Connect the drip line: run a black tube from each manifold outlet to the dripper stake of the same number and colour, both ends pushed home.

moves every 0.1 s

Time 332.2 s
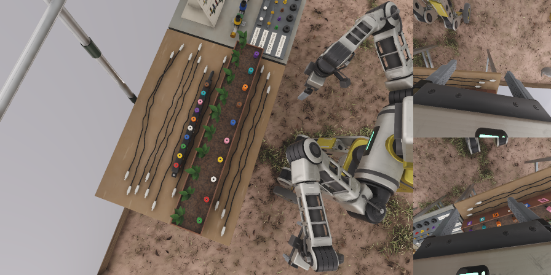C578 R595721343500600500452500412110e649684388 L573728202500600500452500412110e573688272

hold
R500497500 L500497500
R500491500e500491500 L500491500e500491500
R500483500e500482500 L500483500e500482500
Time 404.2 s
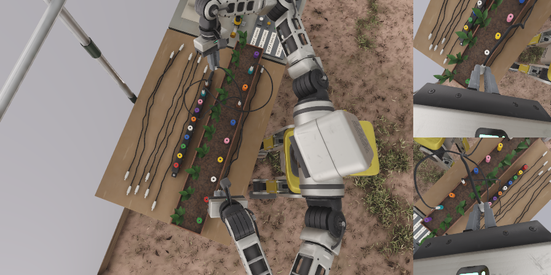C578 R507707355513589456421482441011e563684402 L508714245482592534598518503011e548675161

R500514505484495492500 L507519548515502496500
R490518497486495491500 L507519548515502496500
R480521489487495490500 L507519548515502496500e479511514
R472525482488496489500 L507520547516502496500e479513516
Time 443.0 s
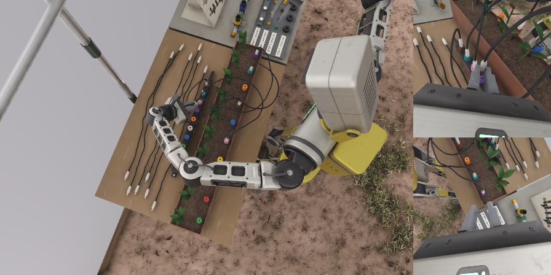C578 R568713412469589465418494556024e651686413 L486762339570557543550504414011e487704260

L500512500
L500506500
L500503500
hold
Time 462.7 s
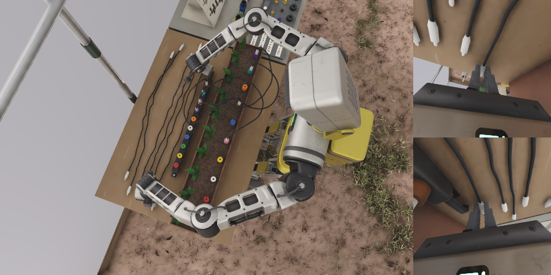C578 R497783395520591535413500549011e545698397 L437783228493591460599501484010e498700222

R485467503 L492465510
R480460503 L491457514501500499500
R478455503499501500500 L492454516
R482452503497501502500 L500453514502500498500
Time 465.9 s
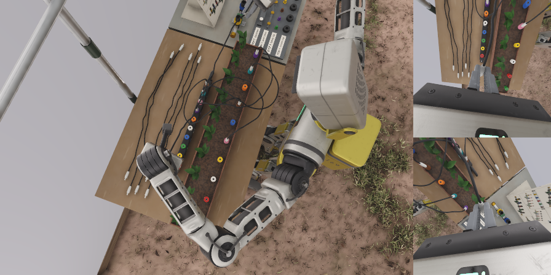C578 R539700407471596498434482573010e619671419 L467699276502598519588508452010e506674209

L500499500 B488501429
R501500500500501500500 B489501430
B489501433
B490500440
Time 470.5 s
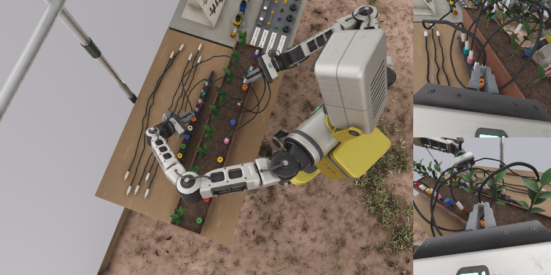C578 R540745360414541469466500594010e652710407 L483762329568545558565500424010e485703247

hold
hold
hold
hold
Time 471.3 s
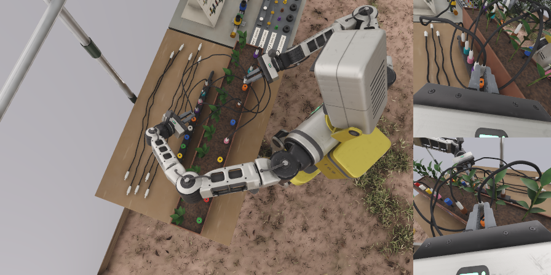C578 R540745360414541469466500594010e652710407 L483762329568545558565500424010e485703247

hold
hold
hold
hold
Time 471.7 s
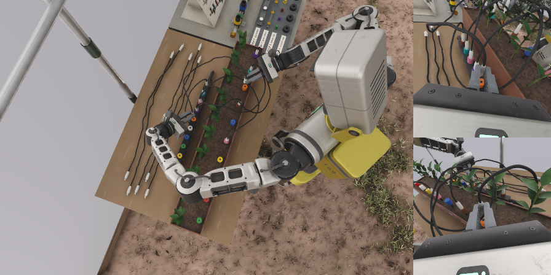C578 R540745360414541469466500594010e652710407 L483762329568545558565500424010e485703247

hold
hold
hold
hold
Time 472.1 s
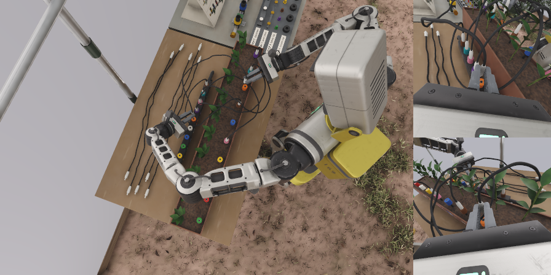C578 R540745360414541469466500594010e652710407 L483762329568545558565500424010e485703247

hold
hold
hold
hold
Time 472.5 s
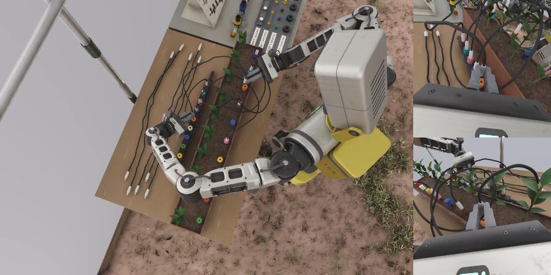C578 R540745360414541469466500594010e652710407 L483762329568545558565500424010e485703247

hold
R503507498499500501500 L501507497502500498500
R505514496 L502514493503500497500
R504514497 L501514494503500497500
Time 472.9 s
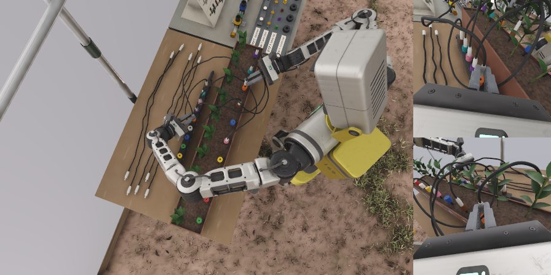C578 R541749359414540469466500594010e653713406 L483765327569541559565500424010e485705247

R502511498500500501500 L500510497
R501510499 L500510499
R501511500 L501511500
R500517500501500498500 L500516500498500502500
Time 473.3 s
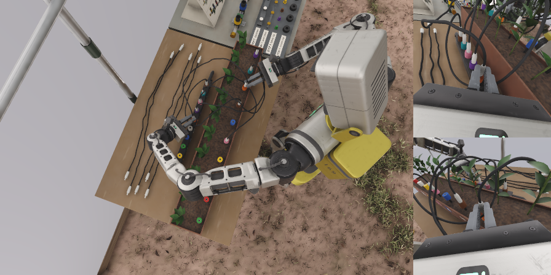C578 R542753359413538469466499594010e654717404 L483769326570540560565500424010e486707249

R500525500501500495500 L499524500497500504500
R501525500501500494500 L499523500496500504500
R501524500 L499522500
hold
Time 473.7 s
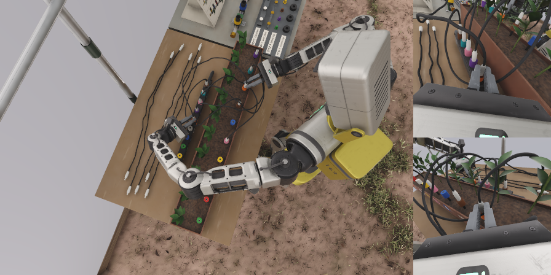C578 R542754359413538469465498594011e654719404 L484770326570540559564501423010e486709251

hold
hold
R500521501 L499520500
R500511500499500494500 L499510500497499502500
R500500500498500497500 L499500500499499500500
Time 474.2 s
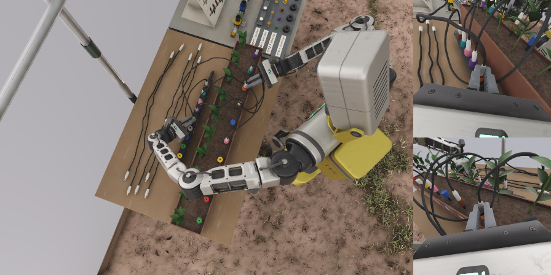C578 R542754359413538468465498594011e654719404 L483770326570540559564501423010e486709250

R500497500 L499497500
L500497500500500500500
hold
hold
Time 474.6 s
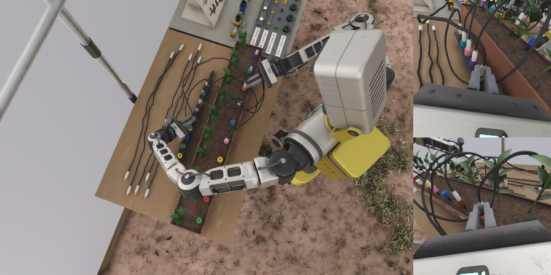C578 R542754359414540468465500594011e654718404 L483770326570540559564500423010e486709249

R501500500500500500500 L500500500500500500500
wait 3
R500500500
hold
hold
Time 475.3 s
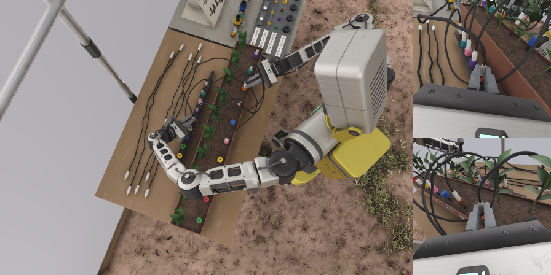C578 R542754359414540468465500594010e654718404 L483770326570540559564500423010e486708250

hold
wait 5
R500500500500500500514 L500500500500500500514
hold
hold
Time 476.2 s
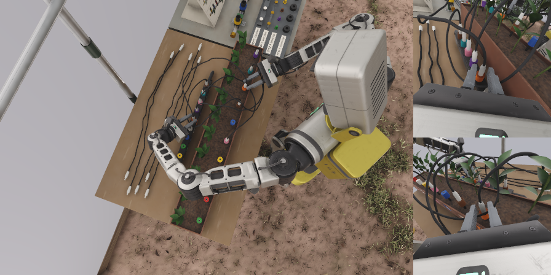C578 R542754359414540468465500594024e654717404 L483770326570540559564500423024e486708250

hold
hold
hold
R501499501 L499498499
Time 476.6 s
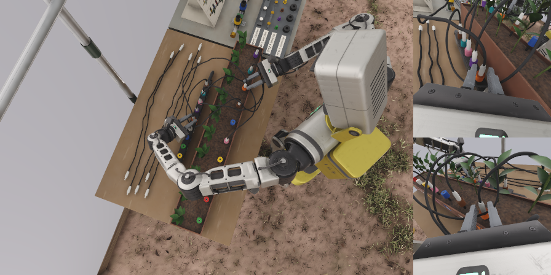C578 R542754359414540468465500594024e654718404 L483770326570540559564500423024e486708250

R504494502500500501500 L496493497
R507488503 L493487495
R511481505501500499500 L491481493499501502500
R512475509503501495500 L491475493497502505500
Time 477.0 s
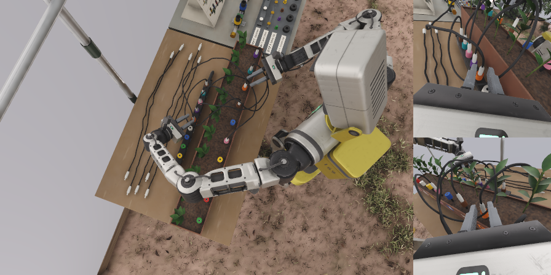C578 R546747361414541469466499594024e657713405 L480764324570543558564500423024e486706247

R512469513505502491500 L493470495494504509500
R511464515507503487500 L495467497492506512500
R509462516509503485500e497450503 L497466499491507513500e499488496
R508461517510503484500 L498465500490507514500
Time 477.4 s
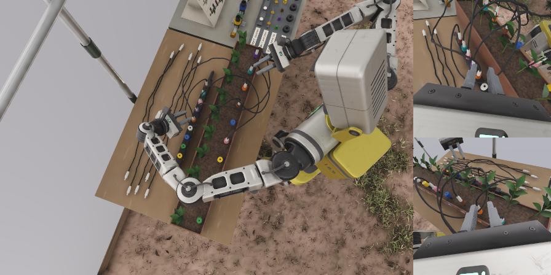C578 R550731368423561479470495595024e659693407 L478749323565561545556501417024e486698243

R508460516509503483500 L498466500490507515500
R509461517509503484500e494479500 L498465500490507515500e499470506
R511465520509502484500e493468495 L498465500490506514500e499469508
R516472525508500483500 L498462501489503515500
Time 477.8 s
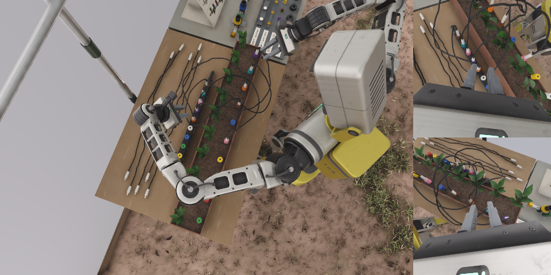C578 R555715376440580491471489595024e656678406 L477733323552581529548500412024e486688244

R522479531507497484500 L498464501489500515500
R527488536505495485500 L498467502490498514500
R530493541504494486500 L498467503491496514500
R531497541504493486500 L499472502492496513500
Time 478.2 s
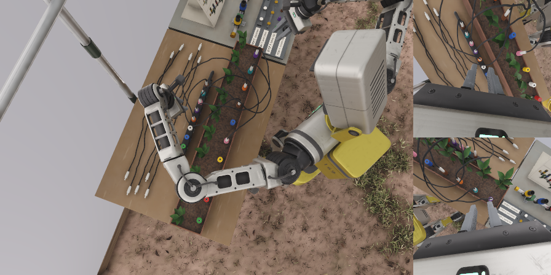C578 R567710392460592493461490591024e659674404 L476718323531593517552498415024e486679248

R530498539504493486500 L499480501494497509500
R525498533504495488500e503496498 L499489500497498505500
R517499523503496491500 L499495500499499502500
R510499513502498495500 L500499500
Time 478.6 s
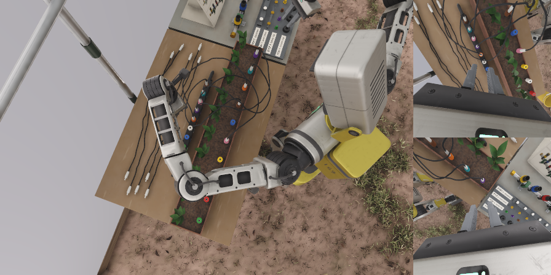C578 R577709405476597495452493588024e660673404 L476714323524596514554498416024e487676249

R504500506
R501500502500500499500
hold
hold
